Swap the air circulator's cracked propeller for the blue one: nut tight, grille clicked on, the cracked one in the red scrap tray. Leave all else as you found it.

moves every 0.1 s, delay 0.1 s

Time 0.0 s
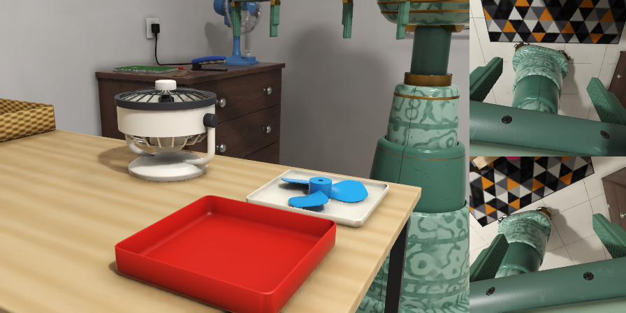C516 R513504555499600499426500567110e575468588 L574504506500600500426500568110e642466524

hold
R500500501
R498500504502499501500
R495500509505498504500
R492499515508496506500
R489498521511494508500e497505514
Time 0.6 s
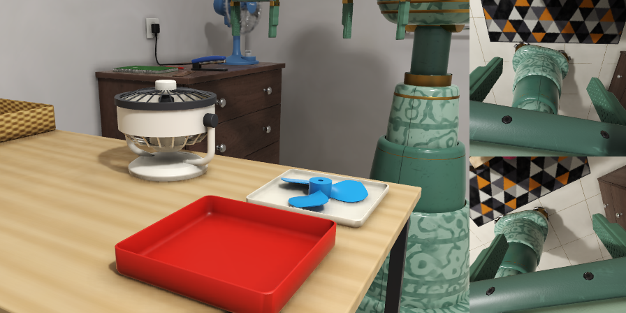C516 R512504557497600503425496566110e575469588 L574505506500600500426500568110e642466524

R485497527514492510500e495507519
R483495531517490513500e495507521
R481492535521488514500e496508524
R480487537525486516500e495507527
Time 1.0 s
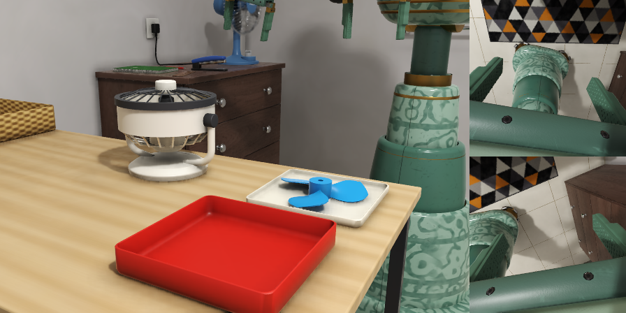C516 R506503567481596521421473554110e574471595 L574505506500600500426500568110e642466524

R479481537528483517500e495507531
R480476536533480518500e494506535
R482470534538478518500e494505539
R486465527544475518500e495503542
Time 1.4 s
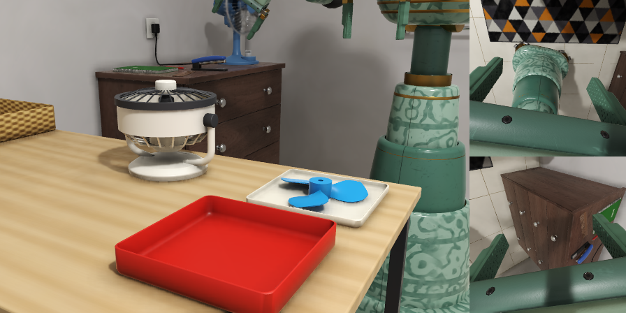C516 R497495583451573548423438516110e571474608 L574505506500600500426500568110e642466524

R491460518550472518500e495501545
R499456504557470519500e495498547
R510454486566468521500e495494548
R524457463573466524500e493490546
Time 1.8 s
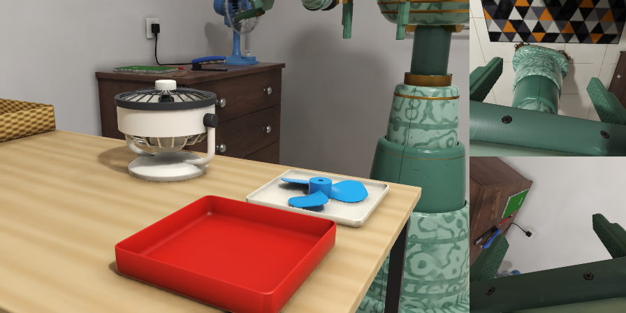C516 R493479590417516553450436441110e569475627 L574505506500600500426500568110e642466524

R537466442573467526500
R543478430564470527500
R541489426553473525500e484491514
R535496426543475522500e483493504
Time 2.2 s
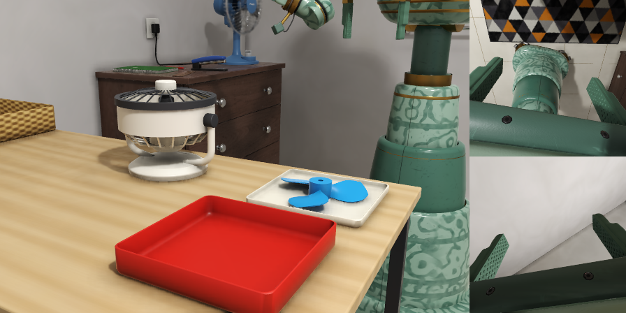C516 R507465569411455492501516401110e565470643 L574504506500600500426500568110e642466524

R530500428536476519500e481494497
R526502432531477516500e479493492
R525505435529477514500e478493489
R525509439528478514500e478493487
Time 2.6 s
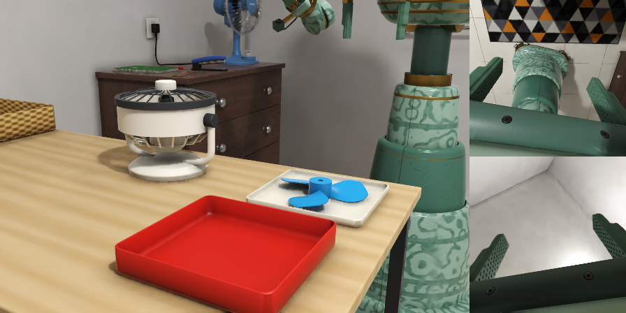C516 R521464540438452439518568429110e558468642 L574504506500600500426500568110e642466524

R527514444527478514500e478492486
R528518451527478514500e478491486
R528522459528478514500e478490487
R527525468528478515500e478489488
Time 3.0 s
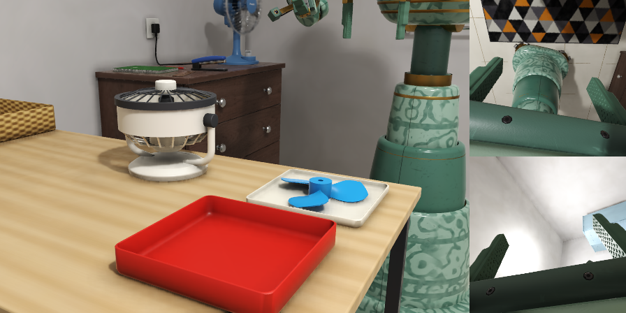C516 R532470516470472409517593467110e550465636 L574505506500600500426500568110e642466524

R525528476527478515500e479488487
R522530484527479516500
R519531492527479516500
R515531500527480516500e480486488
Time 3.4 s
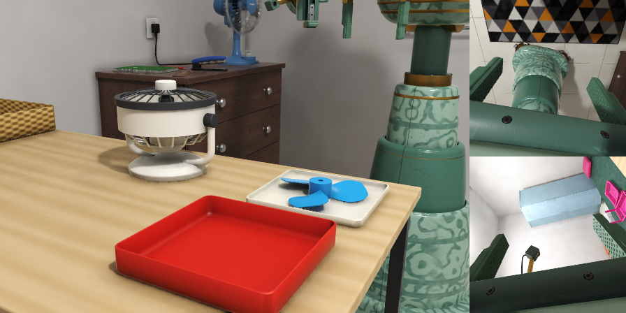C516 R543483506502508400498600508110e542461631 L574504506500600500426500568110e642466524

R509530508526481516500e485488490
R506528514525481515500e486488490
R501526519525482515500e484485490
R496524524524483516500e485486491
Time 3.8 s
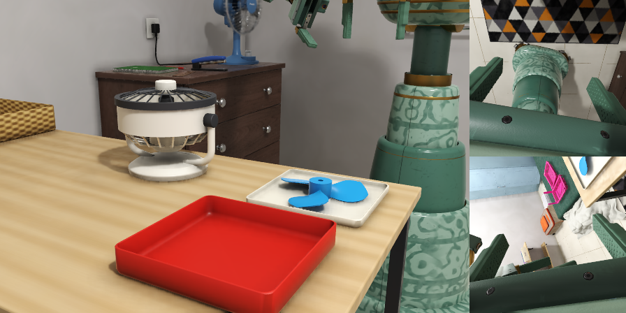C516 R548496508522546414469587539110e535456627 L574504506500600500426500568110e642466524

R491520527523483515500e486486492
R488516529522484514500e488486492
R485512530521485514500e489487492
R482509530520486514500e489487493
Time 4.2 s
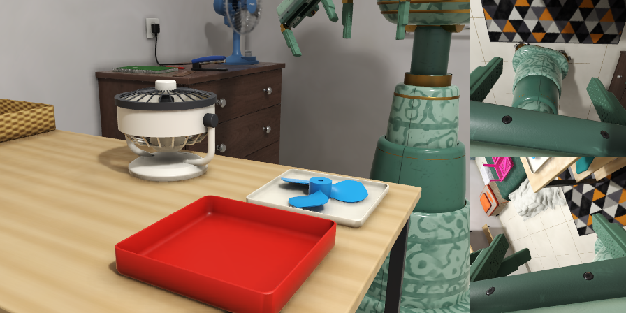C516 R545505519526576441441561552110e530450623 L574505506500600500426500568110e642466524

R481505529518487513500e490488494
R479502528517488512500e492489495
R479499527516489511500e493489495
R480497524514491510500e493490495
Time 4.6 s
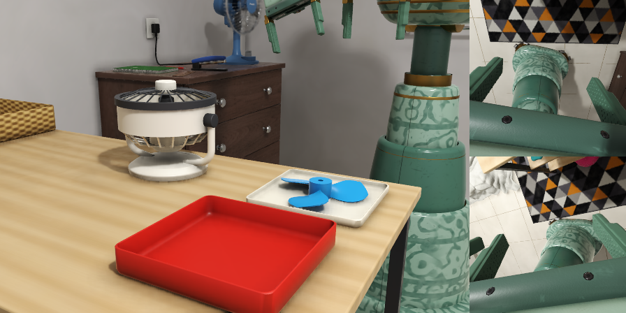C516 R537507532518593468421534552110e526445621 L574505506500600500426500568110e642466524

R481496522513492509500e494491496
R482495519512492508500e495493496
R483494517510493507500
R486495514508494506500
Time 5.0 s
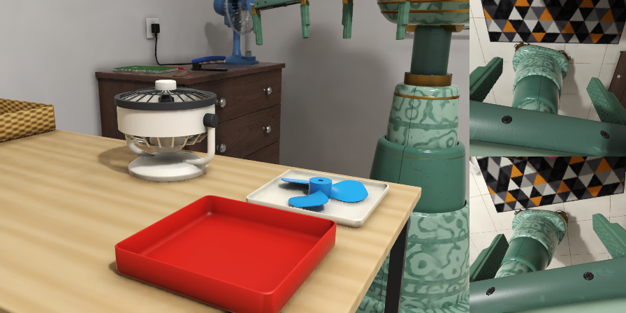C516 R528506541508599487412513545110e523441620 L574505506500600500426500568110e642466524

R488495511507495505500
R491496509506497503500
R494496506504498502500
R497498503502499502500
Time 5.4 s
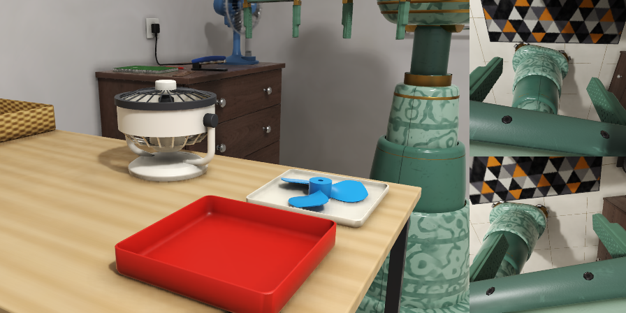C516 R523504546502600498408502540110e521438619 L574505506500600500426500568110e642466524

hold
hold
hold
Le501499496
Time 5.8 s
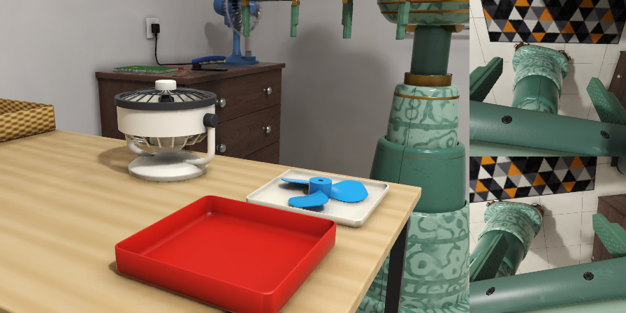C516 R522504547500600500408500539110e521438619 L574505506500600500426500568110e642466524

Le503498488
Le505498483
L501499500
hold
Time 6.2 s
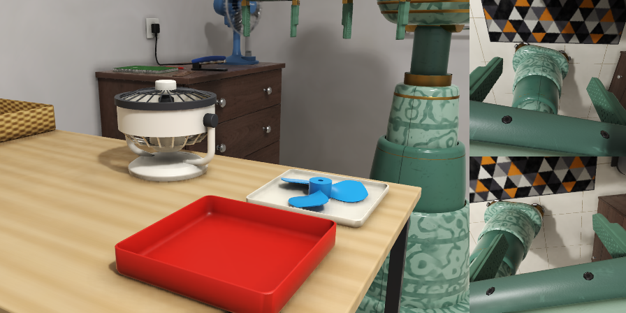C516 R522504547500600500408500539110e521438619 L574505506500600500426500568110e643466520

hold
R500499501
hold
B503499499
B506497498
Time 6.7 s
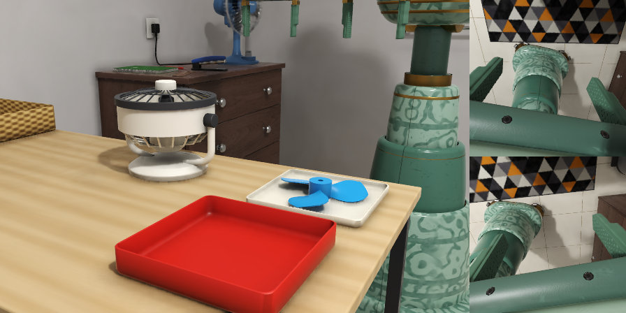C516 R522504547500600500408500539110e521438619 L574504506500600500426500568110e643466519

B508496498
B510495497
B514494496
B516492495
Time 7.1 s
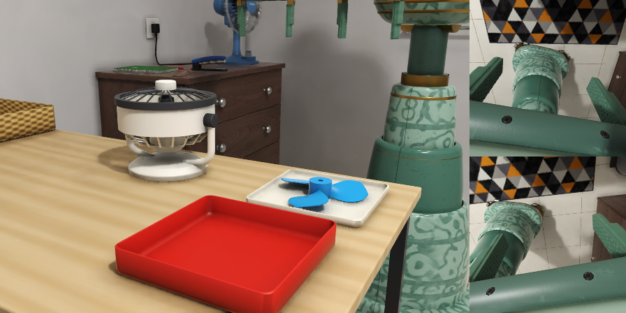C516 R518504547500600500408500539110e518438618 L571504505500600500427500568110e640466518

B518491495
B520490494
B523490492
L502501497 B527488489
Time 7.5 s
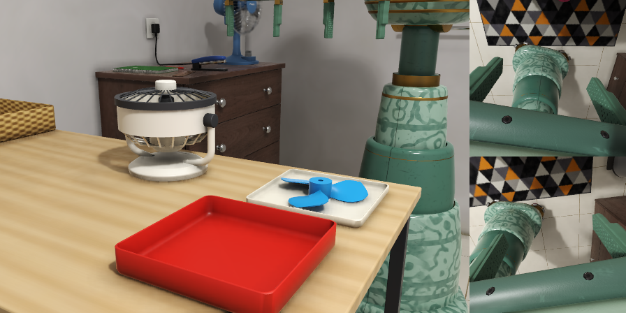C516 R511504546500600500408500540110e511438617 L562504504500600500427501569110e632466515

B529487490
B529487493
B528488493
B528487493
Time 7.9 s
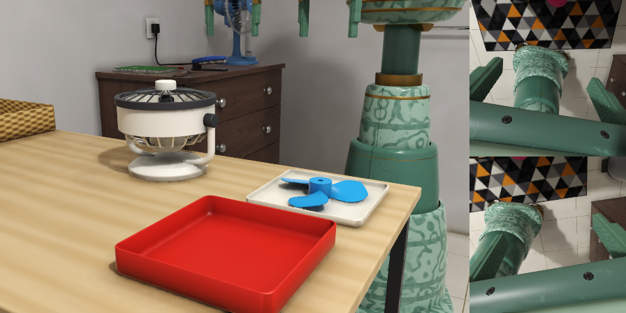C516 R497503544500600500410500543110e501439611 L548504500500600500430500571110e619466508

B528485492
B529484491
B531485491
B533486493
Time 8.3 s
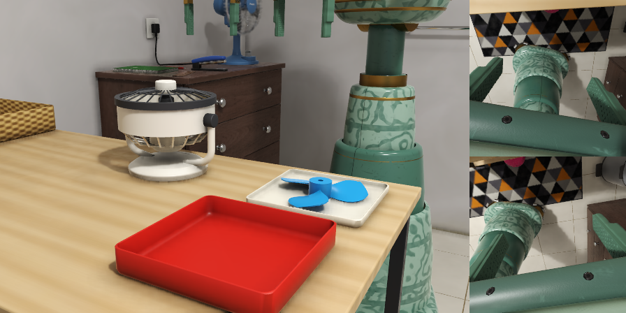C516 R484503544500600500411500546110e489439610 L533504499500600500432500573110e604466504

B534487495
B532486493
B530485490
L492505502 B529485489
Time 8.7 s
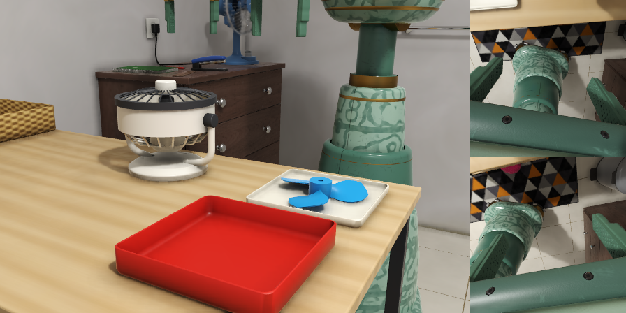C516 R472502540499600500412499547110e476439608 L520503494500600500433500574110e586464498

B527486490
L501504497 B525487491
B523488492
B522489493
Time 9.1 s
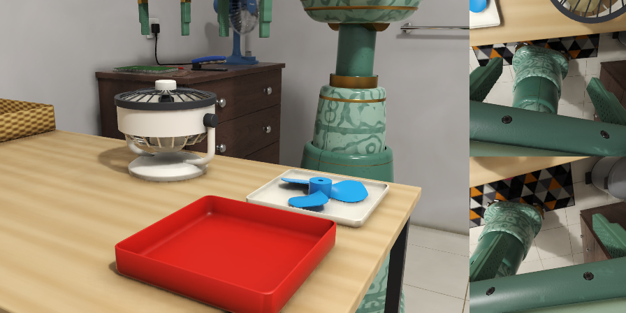C516 R457503540500600500413500550110e464439608 L504504493500600500435500576110e571463495

B521490494
R499502498 L498504500 B519491494
B517492495
B514493496
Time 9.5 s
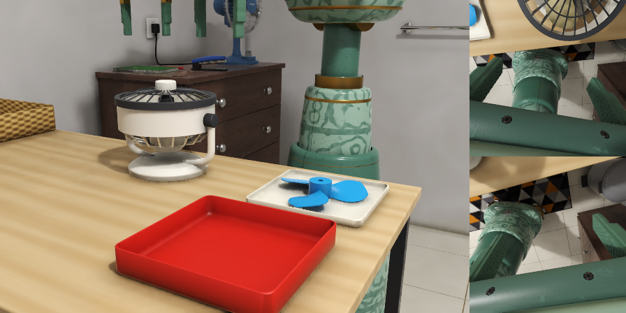C516 R447503540500600500414500551110e456439607 L492504492500600500436500577110e559463492

B512494496
B509496497
B507497498
hold
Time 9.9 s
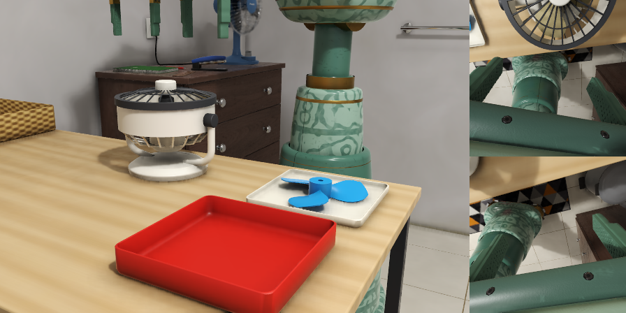C516 R441503540500600500415500552110e451439607 L486504491500600500437500578110e553463491

hold
hold
R510505482500500500492 L506512482496511506491
R521508464500500500484 L513521463493522512482
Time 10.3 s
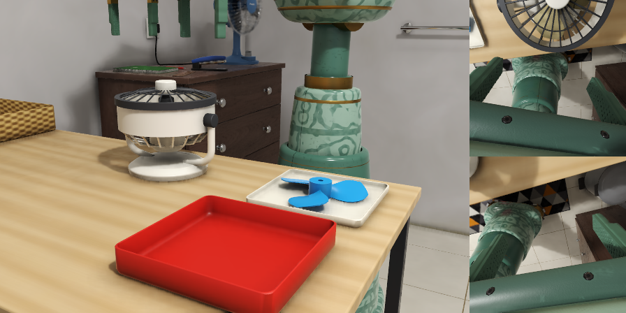C516 R440503540500600500415500552110e450439607 L485504491500600500437500578110e552463491

R527509454 L518527455492528516500
R526509453501499500492 L518526456493528517490
R525510456 L516525459495528517500
R524509457499500500492 L515524460497528517491
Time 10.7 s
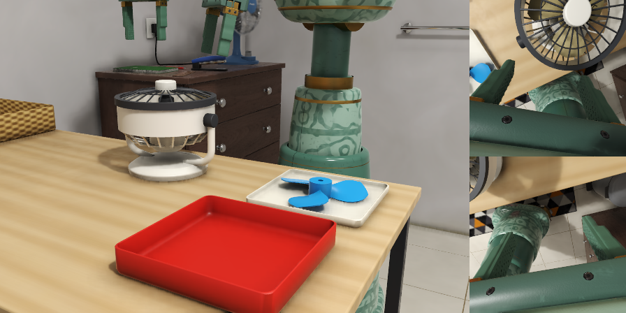C516 R451506524500600501415500552086e453443592 L492512475478597493468500595082e572467476

R524509456499500500500 L516524460498528518500
R526510455500499500492 L516525461500528519491
R525510455 L511524467502527518500
R523509457499500500492 L504524476504526517491
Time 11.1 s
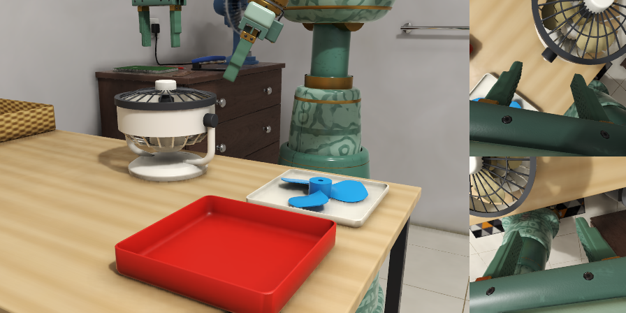C516 R462509507500600501414500552070e460445575 L500522460453588505509499600064e592463463

R520509461499500500500 L493525490505526517500
R516508467 L484525502505526516500
R508506478 L485518504503517511500
hold
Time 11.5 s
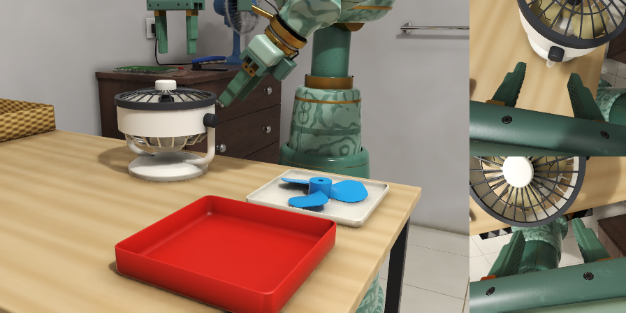C516 R472511492500600500414500551062e470444559 L499531456440574532546499589055e588462462

R498503496 L498505497500501500500
hold
L498504497500500500500
L497504496
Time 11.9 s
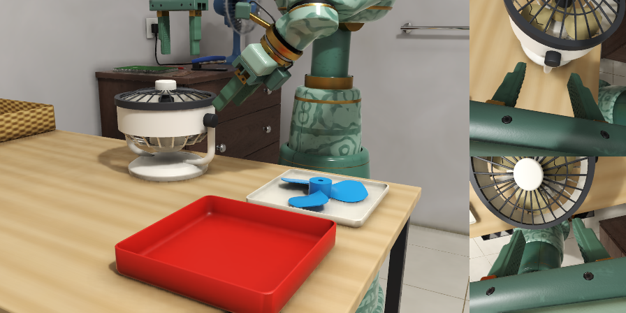C516 R473511490500600500414500551062e471444558 L498532457439571536551500586055e584462463

hold
hold
hold
R497504496 L497505496
R496505495 L497506496
